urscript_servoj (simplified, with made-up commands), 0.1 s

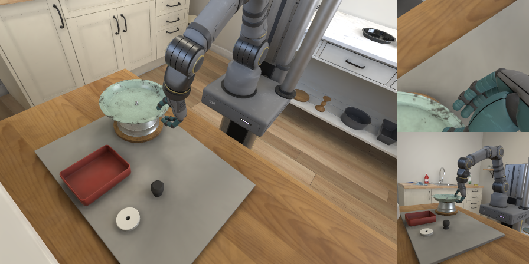R joints -1 18 3 99 -12 64 -86, 456 -42 130, 6 -73 -68, -6 68 -73, 23, tips 12 21 104, 18 56 105, 3 56 105. Torso joints 506. Base. Camera 786 279 555, -59 -35 -73, -61 78 12
servoj([-0.0183, 0.3107, 0.0467, 1.7302, -0.2099, 1.1089, -1.4945])
rq_move(182)
set_thumb([0.012, 0.021, 0.104])
set_index([0.018, 0.056, 0.105])
set_middle([0.003, 0.056, 0.105])
set_torso([0.506])
set_base([0.000, 0.000, 0.0000])

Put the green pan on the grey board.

servoj([-0.0042, 0.3180, 0.0404, 1.7376, -0.2101, 1.0895, -1.5120])
rq_move(208)
set_thumb([0.012, 0.025, 0.104])
set_index([0.018, 0.051, 0.105])
set_middle([0.003, 0.051, 0.105])
set_base([0.000, 0.000, -0.0003])
